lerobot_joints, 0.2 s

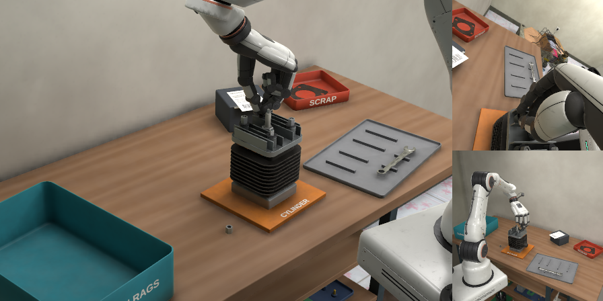R joints -32 23 92 -62 107 101, 548 170 203, 1 1 -100, -10 -100 -1, 0, tips 20 58 175, 34 79 178, 8 67 173, -14 57 86, -30 57 77. Torso joints 508. Base. Camera -660 964 904, 75 -44 -49, -49 -87 2
{"j1.pos": -32.2, "j2.pos": 23.2, "j3.pos": 92.3, "j4.pos": -62.4, "j5.pos": 107.4, "j6.pos": 100.5, "grip.pos": 0, "thumb_x.pos": 19.7, "thumb_y.pos": 58.2, "thumb_z.pos": 175.0, "index_x.pos": 34.1, "index_y.pos": 79.4, "index_z.pos": 177.9, "middle_x.pos": 8.3, "middle_y.pos": 67.5, "middle_z.pos": 172.6, "ring_x.pos": -13.6, "ring_y.pos": 57.2, "ring_z.pos": 86.0, "little_x.pos": -30.0, "little_y.pos": 56.9, "little_z.pos": 77.4, "t1.pos": 507.6, "forward.pos": 0.0, "left.pos": 0.0, "turn_left.pos": 0.0}

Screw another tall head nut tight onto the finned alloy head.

{"j1.pos": -29.4, "j2.pos": 28.4, "j3.pos": 84.8, "j4.pos": -61.4, "j5.pos": 118.9, "j6.pos": 105.5, "grip.pos": 0, "thumb_x.pos": 26.8, "thumb_y.pos": 91.7, "thumb_z.pos": 160.1, "index_x.pos": 29.9, "index_y.pos": 60.6, "index_z.pos": 169.9, "middle_x.pos": 7.8, "middle_y.pos": 61.1, "middle_z.pos": 169.1, "ring_x.pos": -14.6, "ring_y.pos": 58.2, "ring_z.pos": 82.0, "little_x.pos": -30.0, "little_y.pos": 57.9, "little_z.pos": 74.4, "t1.pos": 507.7, "forward.pos": 0.0, "left.pos": -0.2, "turn_left.pos": 0.0}
